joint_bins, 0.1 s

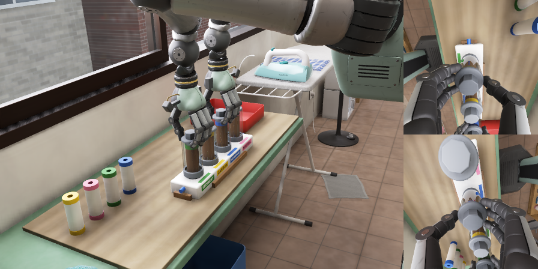R joints 113 12 -124 104 -56 15 8, 491 -46 986, 0 1 -100, -99 14 0, 47, tips 0 -30 144, 23 26 146, 0 35 146, -23 26 145. L joints 106 29 -115 109 -69 7 -19, 491 134 987, 0 0 -100, 99 -14 0, 47, tips 0 30 144, 23 -26 146, 0 -35 147, -23 -26 146. Torso joints 804. Base. Camera -43 979 1424, 47 -79 -39, -87 -49 -6

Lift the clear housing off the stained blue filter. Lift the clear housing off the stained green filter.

132 126 123 130 134 127 88 66 128 128 128 128 128 128 128 128 128 128 128 128 124 130 133 127 124 126 169 66 128 128 128 128 128 128 128 128 128 128 128 128 128 128 128 128
